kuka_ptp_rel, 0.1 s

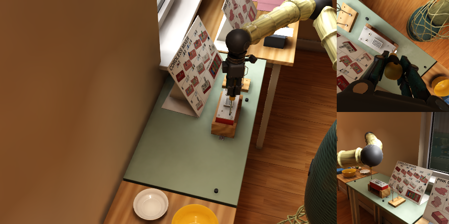R joints 110 59 88 126 -72 -97 -138, 559 -222 289, -1 0 -100, -44 90 0, 31. Torso joints 626. Base. Camera 286 888 1393, 31 -60 -74, -91 -42 -4

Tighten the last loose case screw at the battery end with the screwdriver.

PTP_REL {A1 0.01, A2 0.22, A3 -0.05, A4 0.34, A5 -0.01, A6 0.07, A7 -0.16}
GRIP(21.5)
